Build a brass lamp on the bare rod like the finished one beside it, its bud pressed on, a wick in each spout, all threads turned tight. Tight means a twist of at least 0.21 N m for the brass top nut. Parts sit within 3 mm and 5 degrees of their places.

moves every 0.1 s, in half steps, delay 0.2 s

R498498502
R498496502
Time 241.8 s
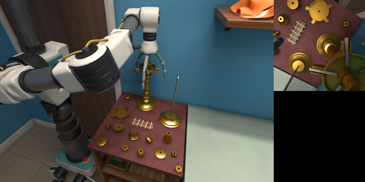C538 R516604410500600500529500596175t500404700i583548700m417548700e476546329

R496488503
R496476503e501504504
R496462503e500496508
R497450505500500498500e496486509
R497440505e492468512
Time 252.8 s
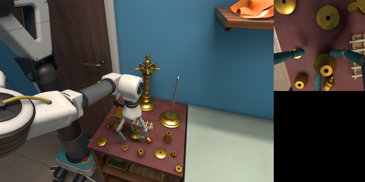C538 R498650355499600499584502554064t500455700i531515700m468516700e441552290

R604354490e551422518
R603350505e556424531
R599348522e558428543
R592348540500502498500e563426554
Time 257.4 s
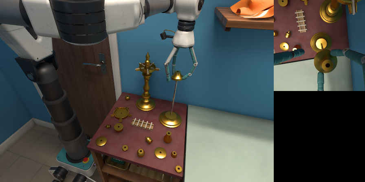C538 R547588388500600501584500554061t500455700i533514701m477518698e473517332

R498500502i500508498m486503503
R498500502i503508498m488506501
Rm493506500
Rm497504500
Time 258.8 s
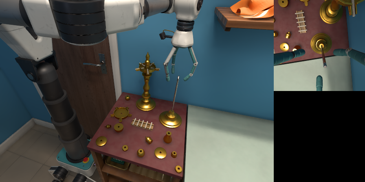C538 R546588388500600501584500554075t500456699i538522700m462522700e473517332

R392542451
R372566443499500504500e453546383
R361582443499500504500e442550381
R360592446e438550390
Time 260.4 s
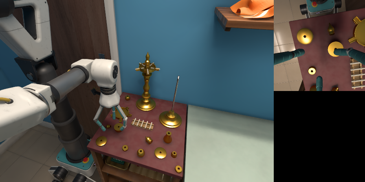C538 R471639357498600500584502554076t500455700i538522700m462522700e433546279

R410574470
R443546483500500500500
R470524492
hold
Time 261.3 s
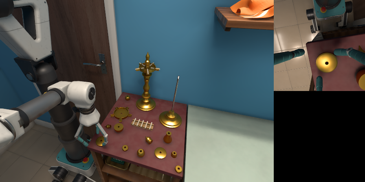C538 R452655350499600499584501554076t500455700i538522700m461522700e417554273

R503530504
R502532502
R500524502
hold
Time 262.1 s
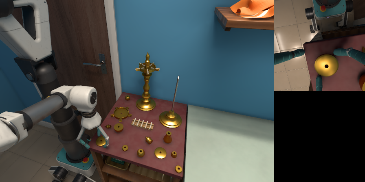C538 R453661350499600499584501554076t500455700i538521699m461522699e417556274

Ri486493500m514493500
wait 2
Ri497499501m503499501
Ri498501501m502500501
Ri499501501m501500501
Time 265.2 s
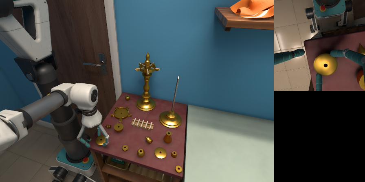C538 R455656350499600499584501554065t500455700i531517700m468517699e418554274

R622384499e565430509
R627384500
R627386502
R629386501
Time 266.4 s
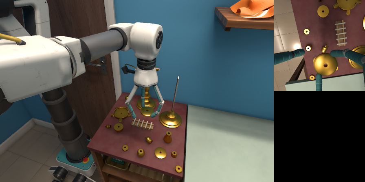C538 R512605351499600499584501554065t500455700i531517700m468517699e449525286

R609418598500498498500
R602430615
R586448629e568470647
R576462635e554474648
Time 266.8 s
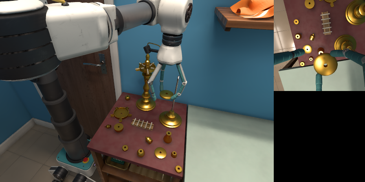C538 R531590361499600499584502554065t500455700i531517700m468517699e462517302

R556478621
R539490598
R521498561
R509500531
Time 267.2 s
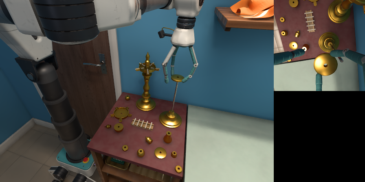C538 R544584381498600499584502554065t500455700i531517700m468517699e472513325

hold
hold
hold
hold
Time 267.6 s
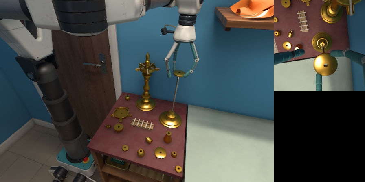C538 R547584388499600499584501554065t500455700i531517700m468517699e473513333

R496500503500500498500
R496504503
R495508503
R497512505
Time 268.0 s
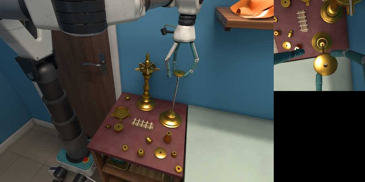C538 R547584388500600499584501554065t500455700i531517700m468517699e473513333

R497512505
R497514505
R496514503
R496514503
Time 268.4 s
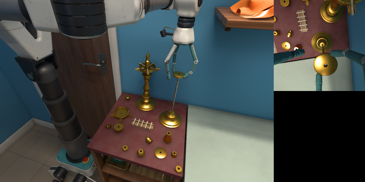C538 R547586388500600499584500554065t500455700i531517700m468517699e473514333

R498510502
R498506502
R498504502
hold
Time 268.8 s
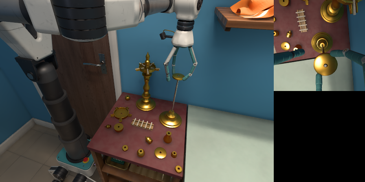C538 R547589388500600499584501554065t500455700i531517700m468517699e473515333

R496502503
R498502502
R498504502
R498504502
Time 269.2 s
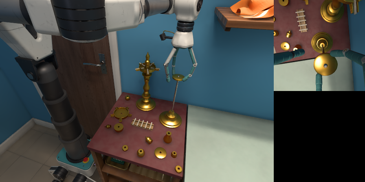C538 R547589388500600499584501554065t500455700i531517700m468517699e473516333

hold
R496502503
hold
hold
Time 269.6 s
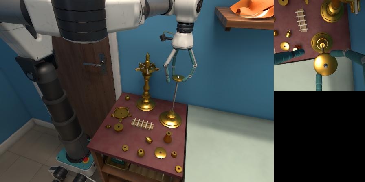C538 R547590388500600499584501554065t500455700i531517700m468517699e473517333

hold
R498516502
R498536502
R496554503501500496500
R496564503504500491500e491536477
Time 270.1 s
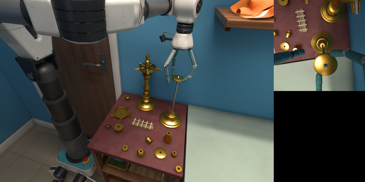C538 R547591388500600499584500554065t500455700i531517700m468517699e473517333

R494568499507500486500e487540460
R494570499510500481500e483544450
R491572498512498481500e481548447
R494570499514498479500
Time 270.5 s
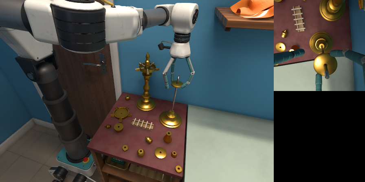C538 R547600388504600501584497554064t500455700i531516700m468517699e472522330

R492572500514498481500
R492572500512500481500
R494576501511500483500
R494580501507500486500
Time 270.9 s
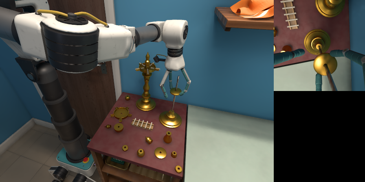C538 R547612388514599507583484554064t500455700i531516700m468517699e468530321

R496586503
R496592503503500495500
R498596502e490548521
R498594502e493544526
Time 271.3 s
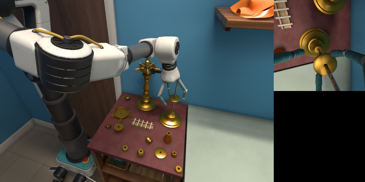C538 R547624388521597512581476553064t500455700i531516700m468517699e465538318

R498582502
R498566502
R498540502
R498520502
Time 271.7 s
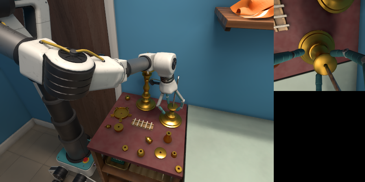C538 R547639388522597513581475553064t500455700i531516700m468517699e463545321

hold
hold
hold
hold
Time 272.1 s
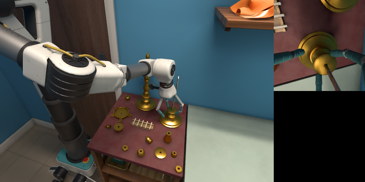C538 R547644388522597513581474553064t500455700i531516700m468517699e463548322

hold
hold
R498500500
hold
hold
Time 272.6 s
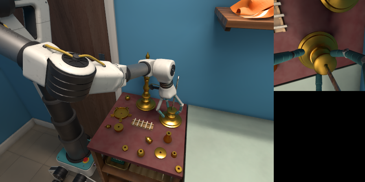C538 R547644388522597513581474553064t500455700i531516700m468517699e463548322

R496500501i499500500m502500500
R494498499i500500501m500500501
R482494492498500502500t500499500i501500500m499500500
R467488478t500498500i501500500m499500500
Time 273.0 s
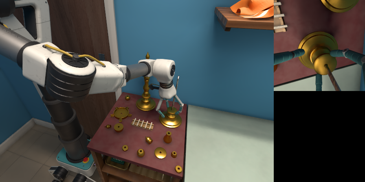C538 R547644388522597513581474553065t500455700i532516700m468517699e462548322

R445482454497500505500t500497500i501501499m499501499
R425478434495500507500t500497500i502502500m498502500
R410480411494500511500t500499500i506505500m495504500e460478398
R402484396493500514500t500501500i505504500e453474393
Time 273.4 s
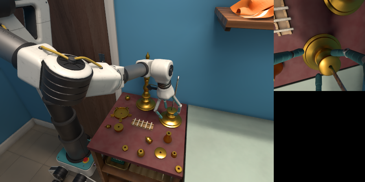C538 R543643385521597512581476553068t500454699i533517700m466517700e461548317

R402492384493500516500t500503500m497503500e447474395
R403502377491500516500t500503500e442478402
R408512372491500516500i500501500e440482410
R412520373491500516500
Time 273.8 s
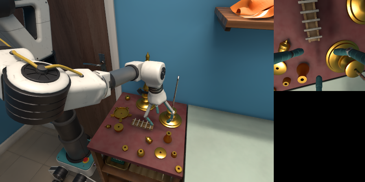C538 R528641369516598509582482554077t500453700i539521700m462521700e454545301

R416530375489500517500
R420536382489500517500
R432538402491500514500
R448534427494500511500
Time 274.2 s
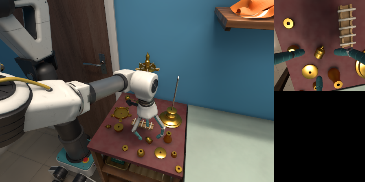C538 R514644349507600504584491554076t500455700i538522700m462522700e444542287

R467524458
R483512479
hold
hold
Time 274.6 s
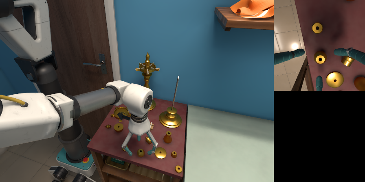C538 R504650335501600501584499555076t500455700i538522700m462522700e437543281

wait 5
R501496504
hold
hold
hold
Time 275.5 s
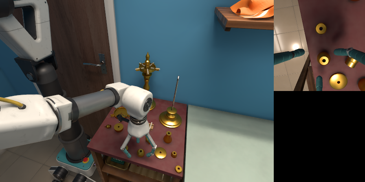C538 R504650334500600500584500554076t500455700i538522700m462522700e437543281

hold
R496512503t500506500i495497500m505497500
R496528503498500500500t500511500i490494500m510494500e506508509
R496542503t500512500i490494500m510494500
R498542502t500509499i489494498m511494498
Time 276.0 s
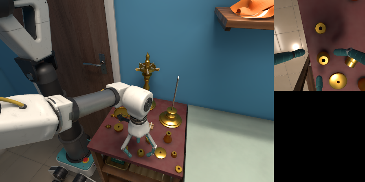C538 R504651334500600500584500554071t500458700i536521700m464521700e437543281

R498532502t500501500i498499500m502499500
Rt500501500
Ri502501501m498501501
Rt500501500
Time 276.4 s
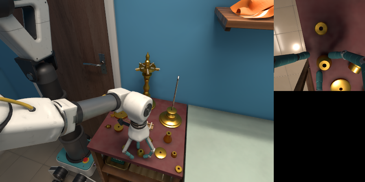C538 R504657334500600500584500554049t500468699i526515699m474515699e438545283

hold
hold
Ri494496500m506496500
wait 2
Ri496498499m503499499
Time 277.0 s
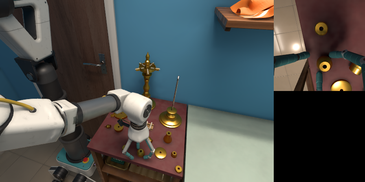C538 R504658334500600500584500554049t500469699i527515700m473515700e438546283

Ri494498499m505499499
Ri491497498m507498499
Ri490497498m508498499
Ri489497497m510498498
Ri488498497m511498497
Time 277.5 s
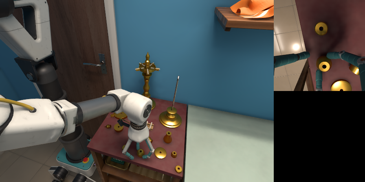C538 R504658334500600500584500554043t500469699i523512700m477512700e438546283

Ri487498497m513498497
hold
hold
R501476506
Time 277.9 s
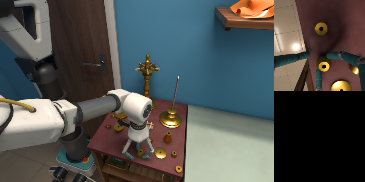C538 R504658334500600500584500554042t500469699i522512700m477512700e438546283

R507452513
R520416528
R534390544
R550372561500500502500e550446522
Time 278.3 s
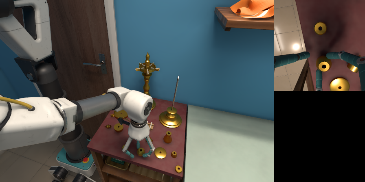C538 R504654335500600500584500555042t500469699i522512700m478512700e438545283

R558364570e560442534
R563360577e566436543
R564360579
R564360581
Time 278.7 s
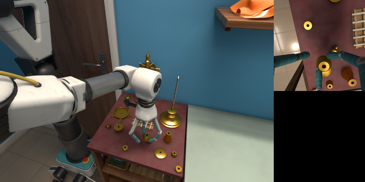C538 R512636343499600500584500554042t500469699i522512700m478512700e444538285

R564362581498500502500
R564364582
R565366584e561436577
R567368586e559436584
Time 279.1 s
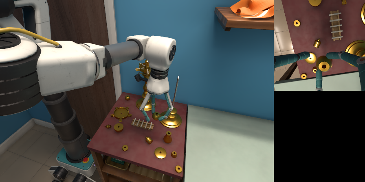C538 R522615355499600500584501554042t500469699i522512700m478512700e454528293

R568372590e556434592
R571380595e552438603
R572392601500500498500e549444614
R570414600501500496500e545454617
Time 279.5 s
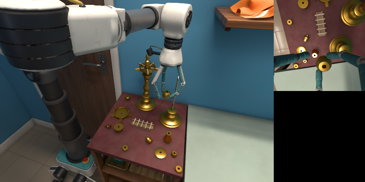C538 R533595368498600499584502554042t500469699i522512700m478512700e464518306

R563438593
R549464576501500496500
R537482558
R522494536
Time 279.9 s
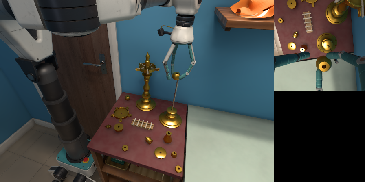C538 R544582383499600500584501554042t500469699i522512700m478512700e471510324

hold
R502498508500500498500
hold
hold
